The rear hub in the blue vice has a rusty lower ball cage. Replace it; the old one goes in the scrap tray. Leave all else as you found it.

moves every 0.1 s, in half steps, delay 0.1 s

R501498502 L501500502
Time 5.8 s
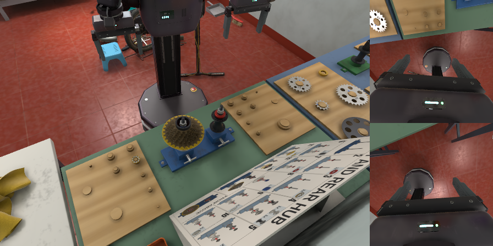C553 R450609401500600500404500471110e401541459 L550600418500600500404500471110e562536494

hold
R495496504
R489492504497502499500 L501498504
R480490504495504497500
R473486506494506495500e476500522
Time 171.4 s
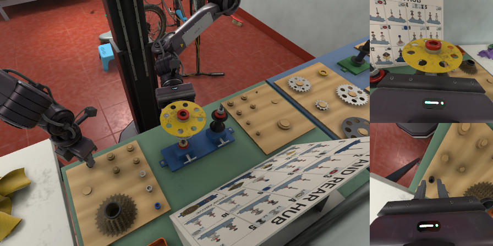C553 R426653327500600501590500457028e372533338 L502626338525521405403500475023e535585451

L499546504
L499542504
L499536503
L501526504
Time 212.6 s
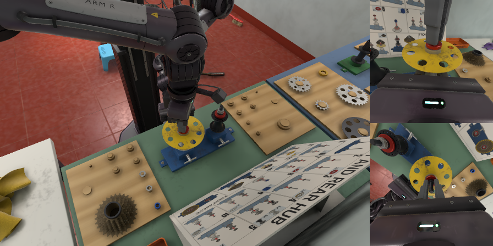C553 R500625340500600500458500409015e434529323 L502639338524521405403500475023e530587449

R501500502500598500500
R500500500500560500500
R498500501500522500500
R498500501
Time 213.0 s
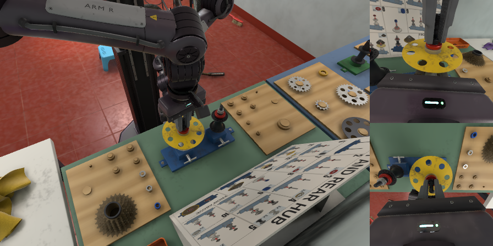C553 R500625340500600500416500445014e433533324 L502639338524521405403500475023e530587449

hold
R498500501498500501514
R498500501498500501512
hold
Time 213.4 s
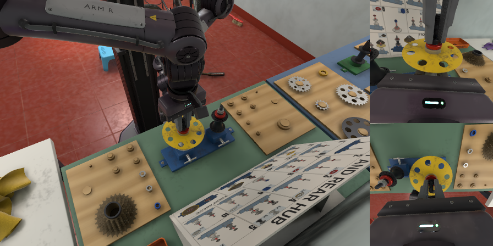C553 R500625340500600500416500446014e433533324 L502639338524521405403500475023e530587449

hold
hold
hold
hold
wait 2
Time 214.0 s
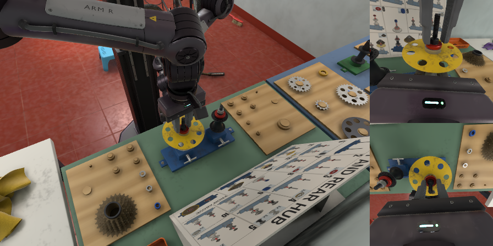C553 R500625340500600500416500446026e433533324 L502639338524521405403500475023e530587449

hold
R501498504
hold
R501498502
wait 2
R501476502500498500500e505482496
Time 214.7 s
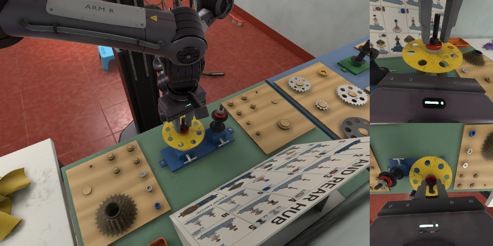C553 R500625340500600500416500446026e433533324 L502639338524521405403500475023e530587449

R501454502500494500500e503458491
R501440502500490500500e505444490
R498440501500488500500e506436492
R492452488500488500500e496450493
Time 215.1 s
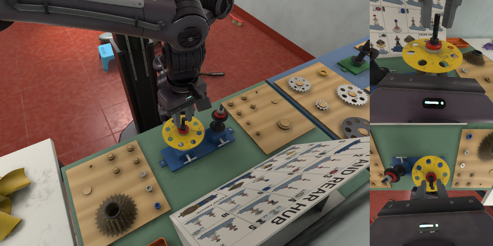C553 R501615340500600500419500441026e434521322 L502639338524521405403500475023e530587449

R483468467500488500500e481470493
R474484439500486500500e470482493
R468498418500484500500e462486493
R464510411500480500500
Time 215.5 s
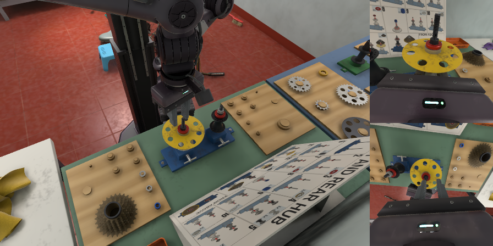C553 R497610330500600500425500433026e427516320 L502639338524521405403500475023e529587449

R464520411500478500500
R465534415500478500500
R469548422498478501500
R473564433498476501500
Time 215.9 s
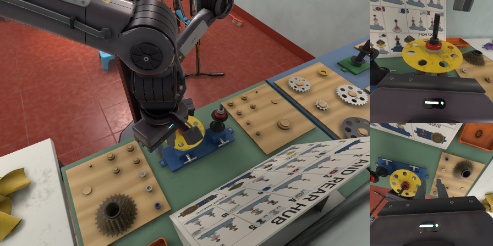C553 R489616310500600500437501422026e422517320 L502639338524521405403500475023e530587449

R478576444498476501500
R483584459500476500500
R487590473499478498500
R492596482497480499500
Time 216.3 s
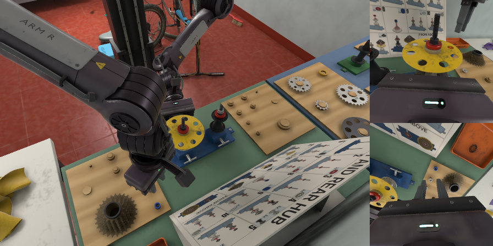C553 R484634298500600501452501412026e426526321 L502639338524521405403500475023e530587449

R494592489498482501500
R499574498498484501500
R501550502497490499500
R501524504
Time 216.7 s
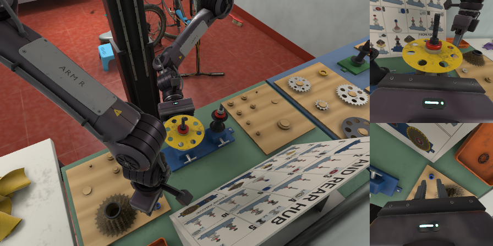C553 R483652295500600500464500407026e432536325 L502639338524521405403500475023e530587449

hold
R501498504
R499498504500500500500
R499500504
R499510503
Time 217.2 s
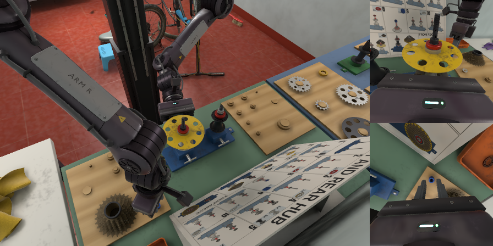C553 R483654295500600500465500406026e433537325 L502639338524521405403500475023e530587449

R499520503
R499524503
R501520502
R499512503
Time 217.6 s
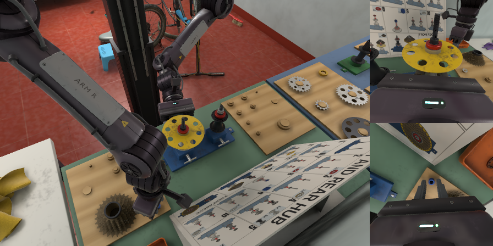C553 R483659295500600500465500406026e435541327 L502639338524521405403500475023e530587449

hold
hold
R501498504500500500474
hold
hold
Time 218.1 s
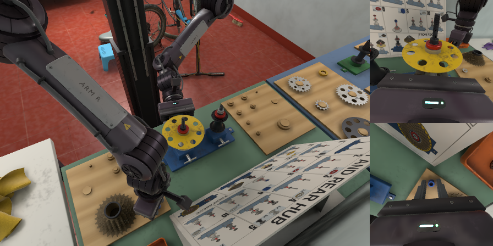C553 R483660295500600500465500406026e436542328 L502639338524521405403500475023e530587449

hold
hold
hold
hold
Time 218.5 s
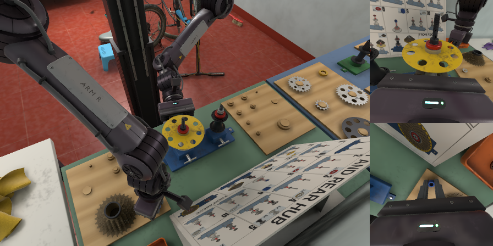C553 R483660295500600500465500406016e436542328 L502639338524521405403500475023e530587449

hold
R499476503500496500500e498480492
R499452504500490500500
R502428506500486500500
R501412510500482500500
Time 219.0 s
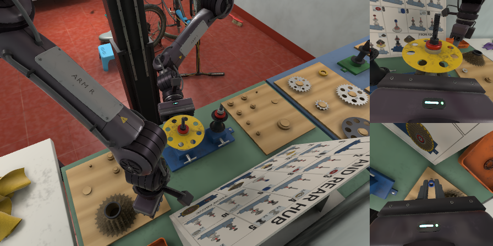C553 R483651296500600500471500404016e432534324 L502639338524521405403500475023e530587449

R505402515500478500500
R507402523500476500500e480436483
R512408530501476502500e489436491
R515412539501476502500
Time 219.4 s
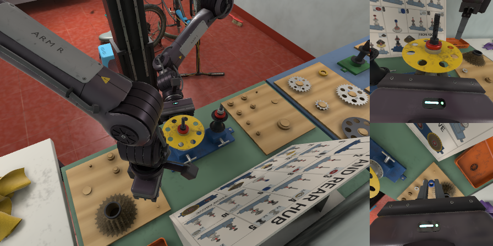C553 R485630300501600500488500401016e425520320 L502639338524521405403500475023e530587449

R520418550501474502500
R524426562500474500500
R527438573500474500500
R532452580501474502500
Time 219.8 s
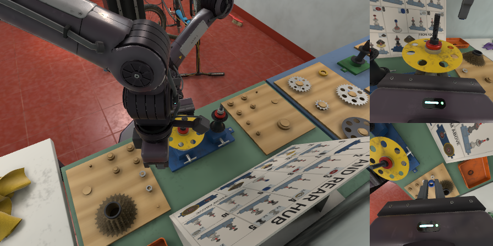C553 R490614313501600499508499400016e424511320 L502639338524521405403500475023e529587449

R536466587501476502500e533480504
R535478590500478500500e538486507
R535492590502480499500e545498509
R532502582502482499500
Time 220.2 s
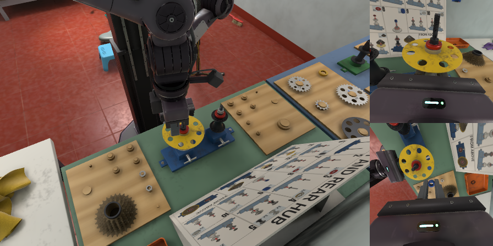C553 R497609331500600500525500403016e432508321 L502639338524521405403500475023e530587449

R523510560500484500500
R512518538500488500500
R505512517
hold
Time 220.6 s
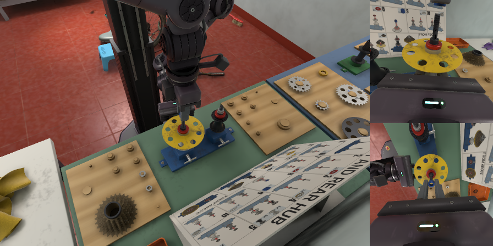C553 R501612340500600500533500406016e437510322 L502639338524521405403500475023e530587449

hold
hold
R501504502
R501510504
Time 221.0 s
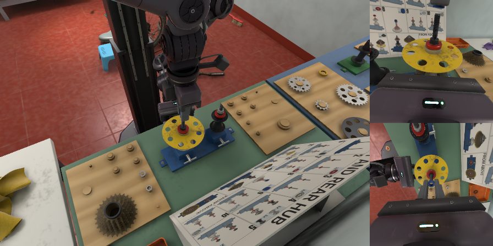C553 R501613340500600500533500406016e437510322 L502639338524521405403500475023e530587449

R501512504
R501512502
hold
hold
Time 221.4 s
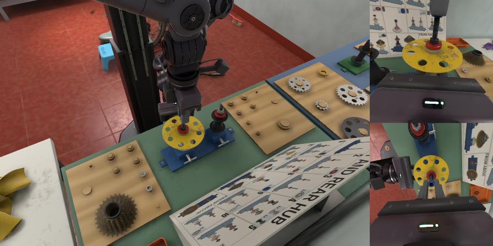C553 R501615340500600500533500406016e438512323 L502639338524521405403500475023e530587449

hold
R501512502
R501526502
R499530504
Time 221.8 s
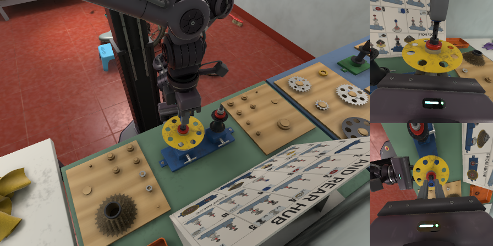C553 R501618340500600500533500406016e439513323 L502639338524521405403500475023e530587449

R499528504
R501522502
R501514502
R501506502
